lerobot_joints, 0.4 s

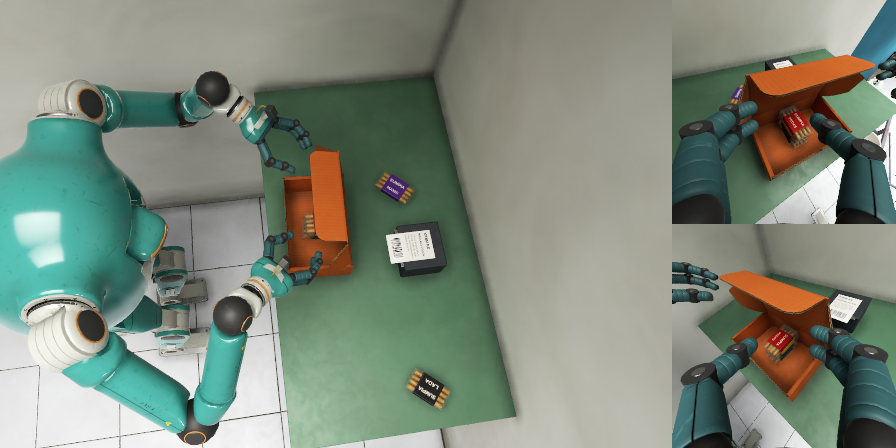R joints 43 39 -5 135 54 -78 110, 484 -101 1043, 63 62 -47, 65 -75 -13, 58, tips 0 -38 146, 12 37 147, -12 37 146. L joints 45 29 0 135 45 -92 107, 502 123 1045, 69 -51 -51, -55 -83 9, 58, tips 0 38 146, 12 -37 146, -12 -37 147. Torso joints 452. Base. Camera 450 -438 2116, 10 33 -94, 99 -16 5
{"right_j1.pos": 42.5, "right_j2.pos": 39.3, "right_j3.pos": -4.7, "right_j4.pos": 135.1, "right_j5.pos": 54.3, "right_j6.pos": -78.3, "right_j7.pos": 110.3, "right_grip.pos": 46, "right_thumb_x.pos": 0.0, "right_thumb_y.pos": -38.3, "right_thumb_z.pos": 145.6, "right_index_x.pos": 11.5, "right_index_y.pos": 36.6, "right_index_z.pos": 146.6, "right_middle_x.pos": -11.5, "right_middle_y.pos": 36.6, "right_middle_z.pos": 146.4, "left_j1.pos": 44.5, "left_j2.pos": 29.1, "left_j3.pos": 0.4, "left_j4.pos": 134.6, "left_j5.pos": 44.8, "left_j6.pos": -91.8, "left_j7.pos": 106.7, "left_grip.pos": 46, "left_thumb_x.pos": 0.0, "left_thumb_y.pos": 38.0, "left_thumb_z.pos": 145.8, "left_index_x.pos": 11.5, "left_index_y.pos": -37.2, "left_index_z.pos": 146.4, "left_middle_x.pos": -11.5, "left_middle_y.pos": -37.2, "left_middle_z.pos": 146.8, "t1.pos": 452.0, "forward.pos": 0.0, "left.pos": 0.0, "turn_left.pos": 0.0}

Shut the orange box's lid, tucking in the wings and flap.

{"right_j1.pos": 63.2, "right_j2.pos": 41.5, "right_j3.pos": -10.1, "right_j4.pos": 118.0, "right_j5.pos": 63.9, "right_j6.pos": -94.5, "right_j7.pos": 116.8, "right_grip.pos": 46, "right_thumb_x.pos": 0.0, "right_thumb_y.pos": -38.7, "right_thumb_z.pos": 145.4, "right_index_x.pos": 11.5, "right_index_y.pos": 37.0, "right_index_z.pos": 146.7, "right_middle_x.pos": -11.5, "right_middle_y.pos": 36.4, "right_middle_z.pos": 146.7, "left_j1.pos": 63.0, "left_j2.pos": 39.1, "left_j3.pos": -4.3, "left_j4.pos": 113.9, "left_j5.pos": 63.7, "left_j6.pos": -99.9, "left_j7.pos": 108.5, "left_grip.pos": 46, "left_thumb_x.pos": 0.0, "left_thumb_y.pos": 38.2, "left_thumb_z.pos": 145.8, "left_index_x.pos": 11.5, "left_index_y.pos": -37.0, "left_index_z.pos": 146.9, "left_middle_x.pos": -11.5, "left_middle_y.pos": -37.0, "left_middle_z.pos": 146.8, "t1.pos": 451.8, "forward.pos": -0.2, "left.pos": 0.0, "turn_left.pos": 0.0}
